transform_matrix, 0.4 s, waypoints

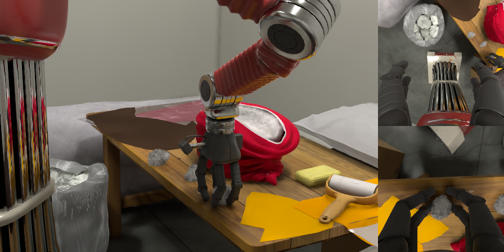R 309 -381 15, 0 0 -100, 72 70 0, 21, tips 18 -18 146, 18 18 146, -18 18 147, -18 -19 146. L 396 53 443, 0 0 -100, 0 -100 0, 126, tips 18 74 147, 18 -74 147, -18 -74 147, -18 74 147. Camera -817 -666 522, 91 29 -29, 30 -95 2
right matrix: -0.696 0.718 0.002 0.309 0.718 0.696 0.001 -0.381 0.000 0.002 -1.000 0.015; gripper: 0.021; thumb: 0.018 -0.018 0.146; index: 0.018 0.018 0.146; middle: -0.018 0.018 0.147; ring: -0.018 -0.019 0.146
left matrix: 1.000 0.000 -0.002 0.396 0.000 -1.000 0.000 0.053 -0.002 0.000 -1.000 0.443; gripper: 0.126; thumb: 0.018 0.074 0.147; index: 0.018 -0.074 0.147; middle: -0.018 -0.074 0.147; ring: -0.018 0.074 0.147

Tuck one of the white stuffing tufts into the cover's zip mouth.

right matrix: -0.696 0.718 0.002 0.309 0.718 0.696 0.002 -0.381 0.000 0.003 -1.000 0.014; gripper: 0.000; thumb: 0.018 -0.004 0.141; index: 0.018 -0.002 0.138; middle: -0.018 -0.002 0.138; ring: -0.018 0.002 0.138
left matrix: 1.000 0.000 -0.001 0.396 0.000 -1.000 0.001 0.053 -0.001 -0.001 -1.000 0.443
